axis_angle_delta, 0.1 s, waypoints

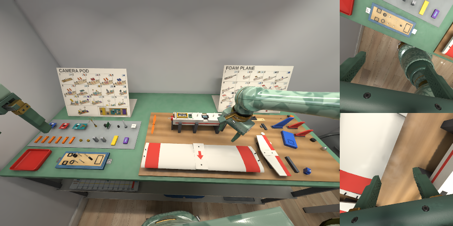R 405 -315 119, 0 1 -100, 90 43 0, 61. L 365 342 330, 0 0 -100, 0 -100 0, 110. Base. Head -8 46. Camera 149 -11 565, 69 -10 -72, -14 -99 0

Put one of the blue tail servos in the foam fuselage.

right position: 0.7 -4.7 0.9; rotation: -0.01 0.00 -1.00 20.3
left position: 0.0 0.0 0.0; rotation: 0.40 -0.92 -0.02 0.3
base: 0.0 0.0 0.0
